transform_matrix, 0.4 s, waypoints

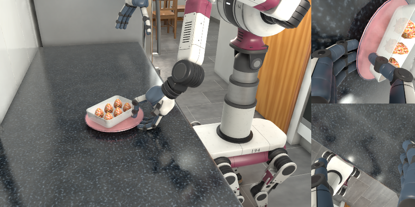R 569 -27 1154, 18 14 -97, 64 -77 1, 126, tips 0 -76 145, 23 74 147, 0 74 147, -23 74 147. L 618 346 945, 56 -32 -76, 66 -38 65, 17, tips 0 18 144, 23 -16 146, 0 -16 146, -23 -16 146. Camera 742 1092 1417, -20 -85 -48, -97 23 1
right matrix: 0.745 0.642 0.181 0.569 0.626 -0.767 0.144 -0.027 0.231 0.006 -0.973 1.154; gripper: 0.126; thumb: 0.000 -0.076 0.145; index: 0.023 0.074 0.147; middle: 0.000 0.074 0.147; ring: -0.023 0.074 0.147
left matrix: 0.501 0.659 0.561 0.618 0.866 -0.382 -0.324 0.346 0.001 0.648 -0.762 0.945; gripper: 0.017; thumb: 0.000 0.018 0.144; index: 0.023 -0.016 0.146; middle: 0.000 -0.016 0.146; ring: -0.023 -0.016 0.146

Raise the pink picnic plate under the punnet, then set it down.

right matrix: 0.745 0.642 0.181 0.569 0.626 -0.767 0.143 -0.027 0.231 0.006 -0.973 1.154; index: 0.023 0.073 0.147; middle: 0.000 0.073 0.147; ring: -0.023 0.073 0.147
left matrix: 0.500 0.659 0.562 0.601 0.866 -0.381 -0.325 0.356 0.000 0.649 -0.761 0.950; gripper: 0.022; thumb: 0.000 0.023 0.144; index: 0.023 -0.023 0.147; middle: 0.000 -0.023 0.147; ring: -0.023 -0.023 0.147
